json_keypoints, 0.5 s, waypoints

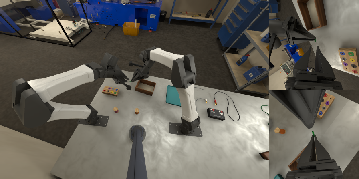R 337 67 107, -37 49 -78, 81 59 -2, 4. L 312 97 140, 57 -35 -74, -45 62 -64, 18. Camera -89 7 633, 55 6 -83, 10 -100 0
{"right": {"points": [381.9, 7.7, 201.2, 327.4, 60.1, 107.2, 346.6, 74.0, 106.8]}, "left": {"points": [243.7, 139.9, 229.0, 303.8, 109.1, 128.1, 320.8, 85.7, 152.4]}}

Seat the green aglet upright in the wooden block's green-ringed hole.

{"right": {"points": [382.0, 7.6, 201.2, 329.0, 61.0, 107.2, 345.2, 72.8, 106.9]}, "left": {"points": [254.0, 126.9, 205.9, 312.1, 96.2, 103.7, 329.6, 72.8, 127.6]}}
